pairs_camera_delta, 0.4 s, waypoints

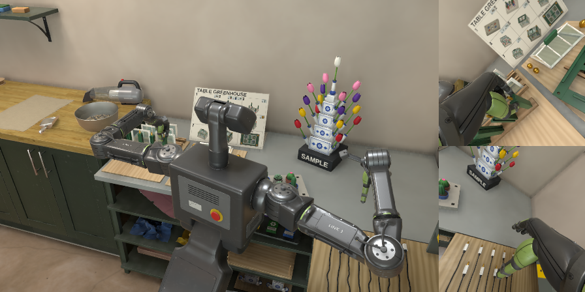R 520 156 1271, 1 85 53, 54 -45 71, 96, tips 15 -12 123, 21 106 124, 4 106 125, -13 107 122, -28 104 102. L -280 -40 1842, 1 85 53, -48 47 -74, 5, tips 15 -32 124, 15 -61 125, 7 -44 72, -10 -40 64, -21 -39 58. Base. Camera 1065, -1 -85 -53

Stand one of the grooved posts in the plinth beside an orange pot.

R: position x=+0 y=+0 z=+0 | L: position x=+7 y=-29 z=-22 grip=-5 thumb thumb_x=+1 thumb_y=-14 thumb_z=-4 index index_x=+2 index_y=+14 index_z=-4 middle middle_x=+0 middle_y=+0 middle_z=-5 ring ring_x=+0 ring_y=+0 ring_z=-4 little little_x=+1 little_y=+0 little_z=-3 | base forward=-1 left=+0 turn_left=+0.0
